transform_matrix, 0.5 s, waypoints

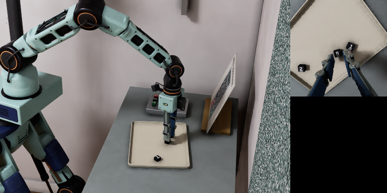R 565 176 48, 0 1 -100, 7 100 1, 26. Base. Camera 1106 -1253 1067, -36 79 -49, 90 43 3
matrix: -0.997 0.073 0.001 0.565 0.073 0.997 0.005 0.176 -0.001 0.005 -1.000 0.048; gripper: 0.026
base: 0.000 0.000 0.000

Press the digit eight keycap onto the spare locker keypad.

matrix: -0.997 0.073 0.001 0.565 0.073 0.997 0.005 0.174 -0.001 0.005 -1.000 0.034
